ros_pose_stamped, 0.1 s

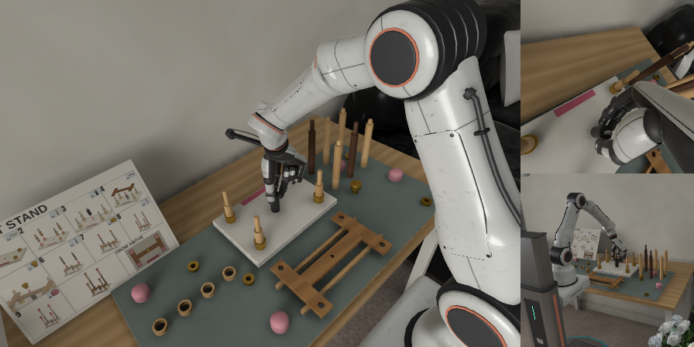R 623 -84 105, -13 30 -95, 40 -85 -33, 25, tips 21 43 177, 34 89 178, 9 90 178, -15 61 79, -31 60 72. Base. Camera 84 351 781, 62 -45 -65, -65 -76 -9
pose: {position: {x: 0.6235, y: -0.0843, z: 0.1051}, orientation: {x: -0.962, y: -0.215, z: 0.030, w: 0.163}}
gripper: {position: 0.0245}
thumb: {thumb_x: 0.0214, thumb_y: 0.0433, thumb_z: 0.1766}
index: {index_x: 0.0339, index_y: 0.0885, index_z: 0.1779}
middle: {middle_x: 0.0090, middle_y: 0.0897, middle_z: 0.1777}
ring: {ring_x: -0.0146, ring_y: 0.0607, ring_z: 0.0791}
little: {little_x: -0.0314, little_y: 0.0599, little_z: 0.0719}
base: {forward: 0.0000, left: 0.0000, turn_left: 0.000}

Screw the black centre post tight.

pose: {position: {x: 0.6232, y: -0.0837, z: 0.1052}, orientation: {x: -0.986, y: -0.008, z: 0.005, w: 0.167}}
gripper: {position: 0.0098}
thumb: {thumb_x: 0.0245, thumb_y: 0.0593, thumb_z: 0.1725}
index: {index_x: 0.0327, index_y: 0.0818, index_z: 0.1760}
middle: {middle_x: 0.0088, middle_y: 0.0818, middle_z: 0.1747}
ring: {ring_x: -0.0142, ring_y: 0.0604, ring_z: 0.0794}
little: {little_x: -0.0305, little_y: 0.0593, little_z: 0.0724}
base: {forward: 0.0000, left: 0.0001, turn_left: 0.000}
